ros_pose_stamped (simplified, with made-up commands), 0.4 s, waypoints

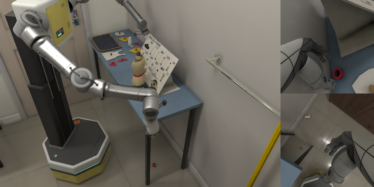R 721 -286 930, -42 61 -67, 46 -49 -74, 59, tips 13 14 134, 26 88 136, 7 89 135, -11 43 71. L 535 598 872, 9 15 -99, -84 54 0, 58, tips 12 -14 134, 26 -88 136, 7 -88 135, -11 -43 71. Base. Camera 920 -1170 1916, -21 74 -64, 97 26 -1
right_pose: {position: {x: 0.7209, y: -0.2858, z: 0.9296}, orientation: {x: -0.858, y: -0.316, z: 0.103, w: 0.392}}
right_gripper: {position: 0.0585}
right_thumb: {thumb_x: 0.0125, thumb_y: 0.0137, thumb_z: 0.1341}
right_index: {index_x: 0.0257, index_y: 0.0882, index_z: 0.1358}
right_middle: {middle_x: 0.0065, middle_y: 0.0886, middle_z: 0.1354}
right_ring: {ring_x: -0.0109, ring_y: 0.0433, ring_z: 0.0715}
left_pose: {position: {x: 0.5347, y: 0.5977, z: 0.8721}, orientation: {x: -0.477, y: 0.875, z: 0.042, w: 0.074}}
left_gripper: {position: 0.0585}
left_thumb: {thumb_x: 0.0125, thumb_y: -0.0135, thumb_z: 0.1342}
left_index: {index_x: 0.0256, index_y: -0.0882, index_z: 0.1356}
left_middle: {middle_x: 0.0069, middle_y: -0.0882, middle_z: 0.1353}
left_ring: {ring_x: -0.0109, ring_y: -0.0434, ring_z: 0.0709}
base: {forward: 0.0000, left: 0.0000, turn_left: 0.000}

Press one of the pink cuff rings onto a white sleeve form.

right_pose: {position: {x: 0.7209, y: -0.2855, z: 0.9298}, orientation: {x: -0.858, y: -0.316, z: 0.102, w: 0.392}}
right_gripper: {position: 0.0586}
right_thumb: {thumb_x: 0.0124, thumb_y: 0.0136, thumb_z: 0.1341}
right_index: {index_x: 0.0258, index_y: 0.0881, index_z: 0.1358}
right_middle: {middle_x: 0.0066, middle_y: 0.0894, middle_z: 0.1356}
right_ring: {ring_x: -0.0109, ring_y: 0.0433, ring_z: 0.0708}
left_pose: {position: {x: 0.5386, y: 0.6007, z: 0.8329}, orientation: {x: -0.481, y: 0.872, z: 0.040, w: 0.077}}
left_gripper: {position: 0.0485}
left_thumb: {thumb_x: 0.0135, thumb_y: -0.0205, thumb_z: 0.1342}
left_index: {index_x: 0.0256, index_y: -0.0832, index_z: 0.1356}
left_middle: {middle_x: 0.0069, middle_y: -0.0832, middle_z: 0.1353}
left_ring: {ring_x: -0.0109, ring_y: -0.0434, ring_z: 0.0710}
